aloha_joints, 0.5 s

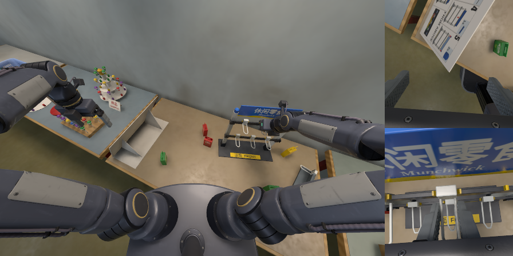R joints 42 4 21 122 -29 20 3, 428 -363 294, 49 -5 -87, -10 -100 0, 23. L joints 18 3 -2 93 -19 77 -17, 371 411 401, 0 0 -100, 0 -100 0, 110. Torso joints 567. Base. Head 0 54. Camera 44 0 831, 58 0 -81, 0 -100 0
[0.315, 0.057, -0.036, 1.621, -0.333, 1.352, -0.296, 1.00, 0.728, 0.074, 0.360, 2.126, -0.498, 0.349, 0.044, 0.21, 0.567, 0.000, 0.000, 0.000, 0.002, 0.950]

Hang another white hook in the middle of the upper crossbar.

[0.315, 0.057, -0.036, 1.621, -0.333, 1.352, -0.296, 1.00, 0.727, 0.074, 0.360, 2.124, -0.498, 0.352, 0.044, 0.38, 0.567, 0.000, 0.000, 0.000, 0.003, 0.950]
